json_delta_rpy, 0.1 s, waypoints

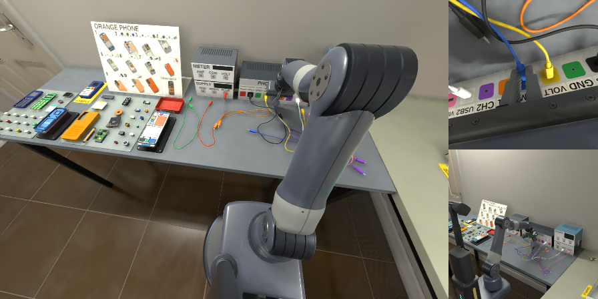R 637 -2 871, 45 -1 -89, 1 100 0, 10. Base. Camera 10 163 1355, 53 7 -84, 13 -99 0

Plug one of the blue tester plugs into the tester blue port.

{"arm": {"position": {"x": 13.5, "y": 0.0, "z": -0.6}, "rotation": {"roll": 0.2, "pitch": 1.2, "yaw": 0.0}, "grip": 0.00}, "base": {"forward": 0.3, "left": 0.0, "turn_left": 0.0}}
